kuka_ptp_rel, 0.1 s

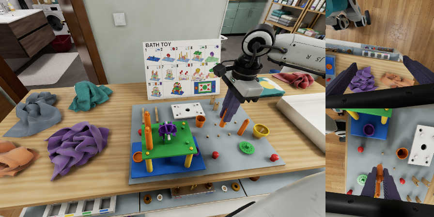R joints 96 79 -90 114 -87 95 -38, 383 -388 147, 1 -1 -100, 95 -30 1, 18. L joints 142 67 -103 111 -58 115 -131, 330 329 354, 0 0 -100, 0 100 0, 128. Torso joints 387. Base. Head -24 43. Camera 145 -34 522, 67 -30 -68, -41 -91 0

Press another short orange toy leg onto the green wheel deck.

R: PTP_REL {A1 0.58, A2 -3.07, A3 1.04, A4 0.34, A5 1.17, A6 1.11, A7 3.55}
R: GRIP(0.0)
